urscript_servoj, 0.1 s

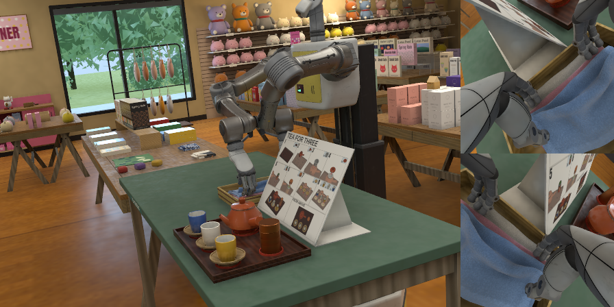R joints 77 5 -86 78 80 -62 -7, 531 184 63, 0 -38 -92, -9 92 -38, 53, tips 13 16 134, 25 86 135, 7 85 135, -11 86 131. L joints 83 46 -114 128 -117 71 10, 360 181 63, -1 -38 -93, -10 -92 38, 54, tips 13 -16 134, 24 -86 135, 7 -86 135, -12 -86 132. Torso joints 789. Base. Camera 1191 1855 593, -34 -92 -21, -92 37 -11
servoj([1.3470, 0.0944, -1.5090, 1.3638, 1.3974, -1.0780, -0.1216]) # right
rq_move(124) # right
set_thumb([0.013, 0.016, 0.134]) # right
set_index([0.025, 0.086, 0.135]) # right
set_middle([0.007, 0.085, 0.135]) # right
set_ring([-0.011, 0.086, 0.131]) # right
servoj([1.4519, 0.8090, -1.9964, 2.2272, -2.0349, 1.2364, 0.1708]) # left
rq_move(122) # left
set_thumb([0.013, -0.016, 0.134]) # left
set_index([0.024, -0.086, 0.135]) # left
set_middle([0.007, -0.086, 0.135]) # left
set_ring([-0.012, -0.086, 0.132]) # left
set_torso([0.789])
set_base([0.000, 0.000, 0.0000])

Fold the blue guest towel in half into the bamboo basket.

servoj([1.3492, 0.0982, -1.5073, 1.3712, 1.3974, -1.0803, -0.1178]) # right
rq_move(125) # right
set_thumb([0.012, 0.016, 0.134]) # right
set_ring([-0.011, 0.086, 0.132]) # right
servoj([1.4550, 0.8101, -1.9943, 2.2311, -2.0313, 1.2387, 0.1716]) # left
rq_move(123) # left
set_thumb([0.013, -0.015, 0.134]) # left
set_index([0.025, -0.086, 0.135]) # left
set_middle([0.007, -0.086, 0.134]) # left
set_ring([-0.011, -0.086, 0.132]) # left
